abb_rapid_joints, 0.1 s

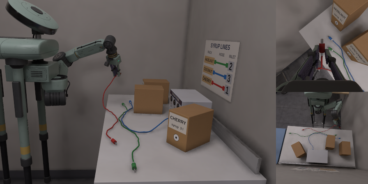R joints -101 112 57 113 -93 -106 -64, 562 326 236, 22 45 -87, 77 -62 -13, 17. Torso joints 602. Base. Camera 542 -1194 500, 11 96 -25, 99 -10 5
MoveAbsJ [-100.7,111.5,56.6,112.5,-93.5,-106.1,-63.9], vmax, fine, tool0;
g_MoveTo 16.5;
Set_torso [602.3];
Set_base [0.0,0.0,0.0];

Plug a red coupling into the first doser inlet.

MoveAbsJ [-97.1,111.0,52.7,117.9,-95.9,-107.4,-63.6], vmax, fine, tool0;
g_MoveTo 0.0;
Set_torso [604.1];
